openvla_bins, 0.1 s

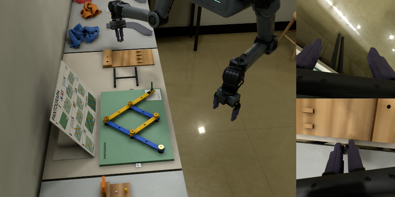R -180 -383 2106, 13 92 38, -94 24 -26, 14. L 351 60 1492, 0 74 67, 65 51 -56, 94. Base. Camera 1220, 0 -74 -67

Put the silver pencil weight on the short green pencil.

126 125 114 140 117 125 1 128 128 128 128 128 128 255 128 128 128
